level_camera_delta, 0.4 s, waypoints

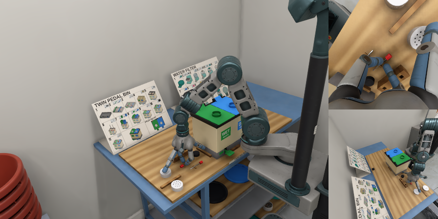R 17 883 1089, 0 100 0, -61 0 79, 7, tips 0 -13 158, 124 0 138, 0 13 157, -124 0 138. Base. Camera 926, -5 48 88, 100 10 0

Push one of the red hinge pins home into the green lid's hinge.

R489508491500500500501t500500500i500500500m500500501r500500500
